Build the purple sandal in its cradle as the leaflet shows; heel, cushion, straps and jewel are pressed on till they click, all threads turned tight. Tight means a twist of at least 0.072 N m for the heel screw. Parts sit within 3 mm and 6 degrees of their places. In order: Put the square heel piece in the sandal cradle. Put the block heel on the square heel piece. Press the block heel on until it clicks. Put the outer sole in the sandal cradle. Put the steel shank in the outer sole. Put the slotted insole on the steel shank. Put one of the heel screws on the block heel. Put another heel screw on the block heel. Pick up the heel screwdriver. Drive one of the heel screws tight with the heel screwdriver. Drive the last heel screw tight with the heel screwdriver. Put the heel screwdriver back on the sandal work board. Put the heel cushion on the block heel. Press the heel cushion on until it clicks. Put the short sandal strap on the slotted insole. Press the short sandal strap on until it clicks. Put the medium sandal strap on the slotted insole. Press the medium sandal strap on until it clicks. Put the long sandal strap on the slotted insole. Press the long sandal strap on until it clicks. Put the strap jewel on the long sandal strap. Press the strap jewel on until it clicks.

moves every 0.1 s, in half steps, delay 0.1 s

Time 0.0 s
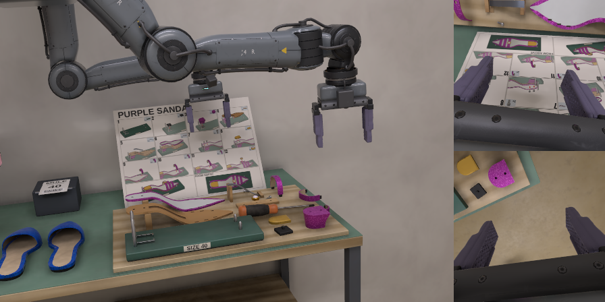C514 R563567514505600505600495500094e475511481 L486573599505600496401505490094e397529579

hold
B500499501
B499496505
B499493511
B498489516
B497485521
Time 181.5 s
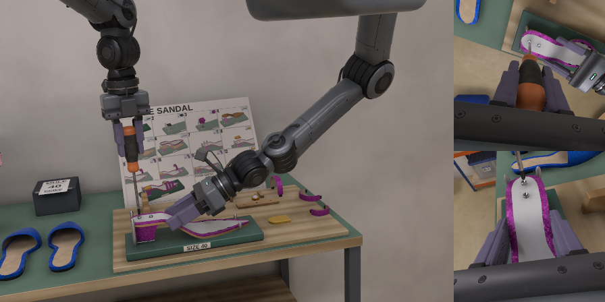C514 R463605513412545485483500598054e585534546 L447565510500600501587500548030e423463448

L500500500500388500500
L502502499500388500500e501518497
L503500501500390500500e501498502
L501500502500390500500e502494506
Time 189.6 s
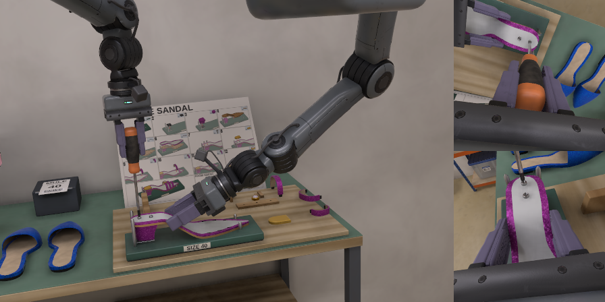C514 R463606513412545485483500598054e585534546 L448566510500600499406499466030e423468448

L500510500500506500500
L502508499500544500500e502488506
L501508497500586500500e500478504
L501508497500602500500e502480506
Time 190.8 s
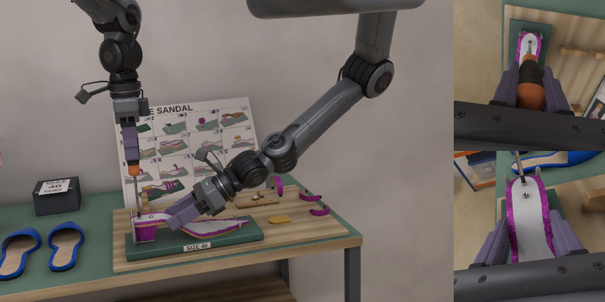C514 R463606513412545485483500599054e584534545 L448566510500600500493500600030e425456453

L499506498501606502500
L499506498501606502500e502494503
L498506501501606502500
L498506501500606500500e501502502
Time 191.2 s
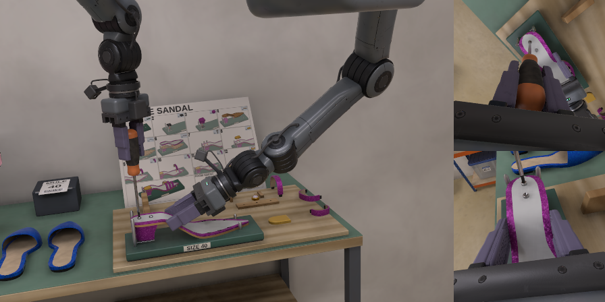C514 R463606513412545485483500599054e584533545 L447566510500600500567500574030e426451455

L498506501500606500500e500508500
L500506500503606501500e499500498
L500506500502606499500e500502500
L499506503500606500500e503500505
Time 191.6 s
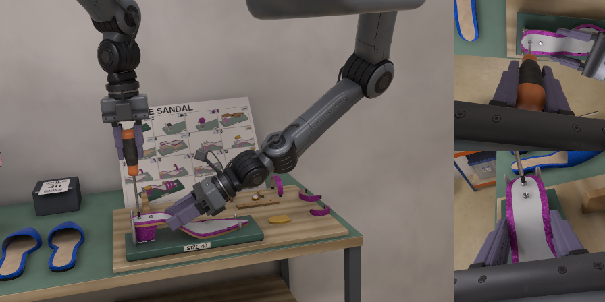C514 R463606513412545485483500599054e585534546 L447566510500600500600500503030e427450455

L501506502500608500500e501506502
L501506502502606499500e500506500
L501506502502606499500e495508496
L503506501502608499500
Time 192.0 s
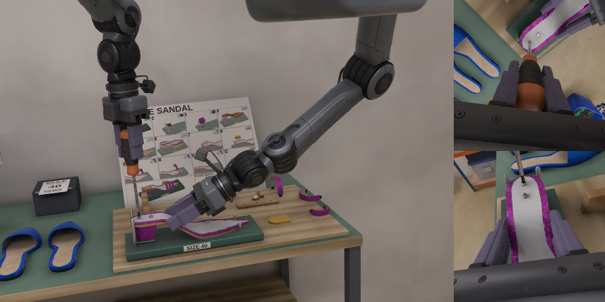C514 R463606513412545485483500599054e585535546 L447566510500600499571499429030e427451456

L503506501502600499500e501502502
L503506501500560500500
L502506499502520499500
L502506499502504499500
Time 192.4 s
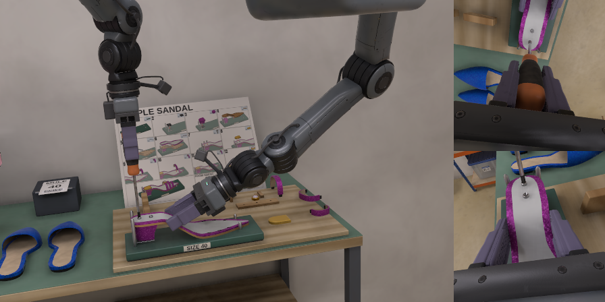C514 R463606513412545485483500599054e585534546 L447566511500600499521499402030e428450457

L502506499
hold
L502500499502490499500
L502492499502472499500
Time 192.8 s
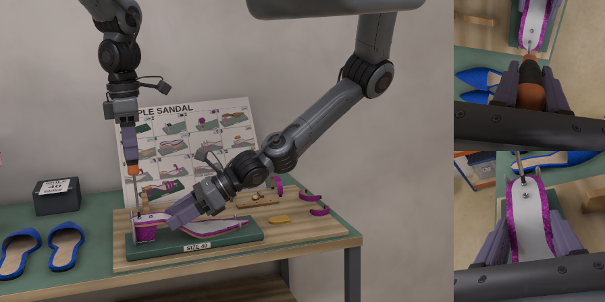C514 R463606513412545485483500599054e585534546 L447566510500600499522499402030e427450456

L500490500502436499500
L497492499500404500500
L499496498500390500500
L499500498500388500500
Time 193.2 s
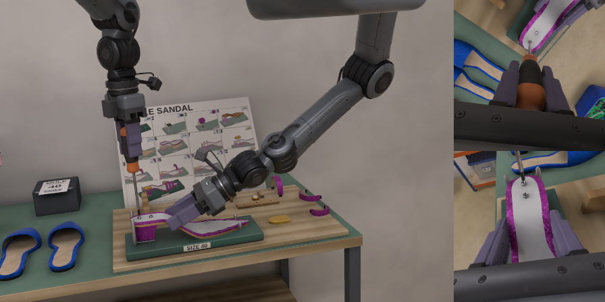C514 R463605513412545485483500599054e585534546 L447565510500600500570500429030e425453453

L499500498500388500500
L499500498500390500500
L501500497500390500500
L502500499500388500500e496522490
